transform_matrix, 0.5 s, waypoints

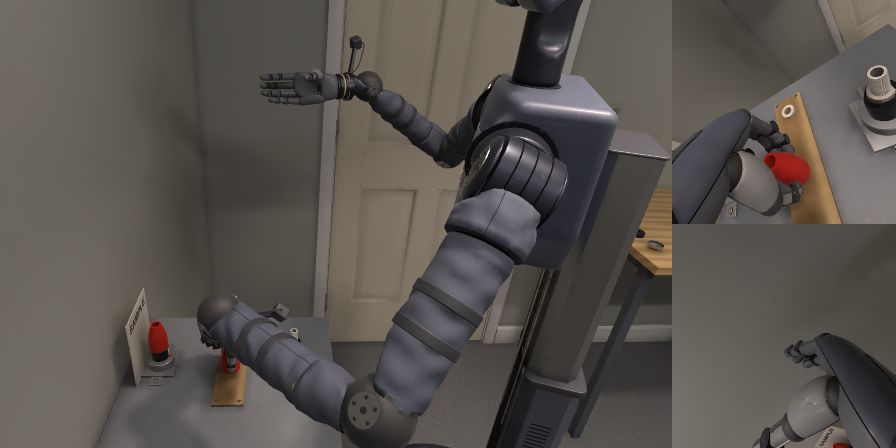R 543 -177 516, 27 95 17, 95 -23 -20, 96, tips 15 -12 123, 21 106 124, 4 106 125, -13 107 122, -28 104 102. L 504 200 47, 0 0 -100, -52 85 0, 30, tips 15 -22 124, 24 -67 125, 6 -67 125, -10 -40 62, -21 -39 56. Base. Camera 144 831 741, 22 -85 -47, -96 -28 6
right matrix: 0.147 0.953 0.266 0.543 -0.214 -0.232 0.949 -0.177 0.966 -0.196 0.170 0.516; gripper: 0.096; thumb: 0.015 -0.012 0.123; index: 0.021 0.106 0.124; middle: 0.004 0.106 0.125; ring: -0.013 0.107 0.122; little: -0.028 0.104 0.102
left matrix: -0.854 -0.520 0.002 0.504 -0.520 0.854 0.000 0.200 -0.001 -0.001 -1.000 0.047; gripper: 0.030; thumb: 0.015 -0.022 0.124; index: 0.024 -0.067 0.125; middle: 0.006 -0.067 0.125; ring: -0.010 -0.040 0.062; little: -0.021 -0.039 0.056
base: 0.000 0.000 0.000

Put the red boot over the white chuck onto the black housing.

right matrix: 0.146 0.953 0.266 0.542 -0.214 -0.232 0.949 -0.177 0.966 -0.196 0.170 0.517
left matrix: -0.128 -0.992 -0.005 0.478 -0.992 0.128 0.002 0.182 -0.001 0.005 -1.000 0.115; gripper: 0.015; thumb: 0.017 -0.039 0.121; index: 0.023 -0.058 0.123; middle: 0.006 -0.059 0.123; ring: -0.010 -0.041 0.057; little: -0.021 -0.041 0.052
base: 0.001 0.000 0.000
